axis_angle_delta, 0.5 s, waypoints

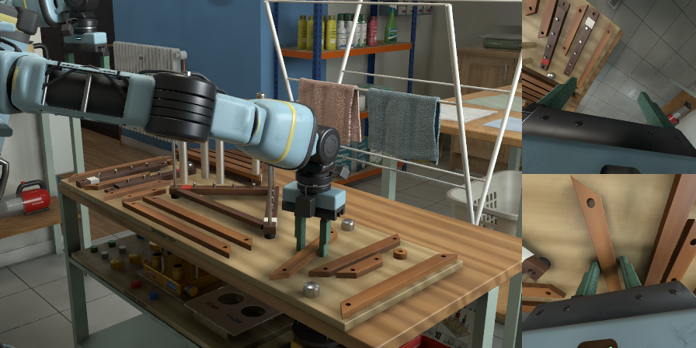R 577 -428 27, 0 1 -100, 45 -89 -1, 38. L 408 368 274, 0 1 -100, -50 87 0, 110. Base. Camera -92 -1309 510, 51 81 -29, 85 -53 0

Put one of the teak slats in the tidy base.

right position: 0.1 0.0 0.0; rotation: -0.09 -0.14 0.99 0.3; gripper: 0.0
left position: 0.0 0.0 0.0
base: 0.0 0.0 0.0
